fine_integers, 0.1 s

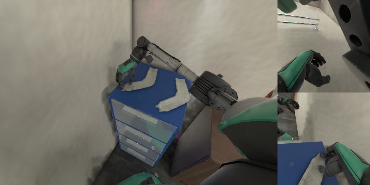R 552 -183 246, -8 1 -100, 8 100 0, 25, tips 14 27 125, 21 67 126, 4 67 126, -12 68 122, -28 70 109. L 199 193 121, 93 -18 -31, -31 5 -95, 42, tips 15 -18 124, 21 -75 125, 4 -76 125, -12 -76 122, -27 -78 109. Base. Head -25 41. Camera 119 -36 656, 61 -32 -72, -42 -91 4
55230,-18308,24563,-1249,-30556,-75,2539,1449,2659,12453,2101,6679,12552,403,6716,12556,-1245,6816,12175,-2758,7024,10925,19854,19339,12109,-13286,15922,-11598,4225,1457,-1811,12438,2100,-7509,12516,413,-7562,12487,-1244,-7615,12168,-2729,-7802,10906,0,0,0,-4391,7191

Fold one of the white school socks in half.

55149,-18267,23932,-1234,-30561,-72,2568,1456,2631,12459,2099,6696,12556,405,6757,12574,-1246,6811,12178,-2752,7017,10926,19842,19346,12109,-13286,15919,-11601,4230,1464,-1785,12440,2095,-7487,12524,413,-7576,12491,-1247,-7600,12165,-2705,-7793,10943,0,1,3,-4389,7191
